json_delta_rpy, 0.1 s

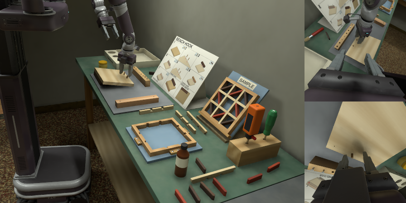R 455 24 63, -4 16 -99, -83 54 12, 47. L 384 171 237, 36 -56 -75, -83 -56 1, 60. Base. Camera 322 -1449 637, 18 87 -45, 98 -17 6

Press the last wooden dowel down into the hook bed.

{"right": {"position": {"x": 4.4, "y": -16.7, "z": 3.9}, "rotation": {"roll": 0.6, "pitch": -1.3, "yaw": -2.8}, "grip": 0.67}, "left": {"position": {"x": -0.4, "y": -0.1, "z": 0.2}}}
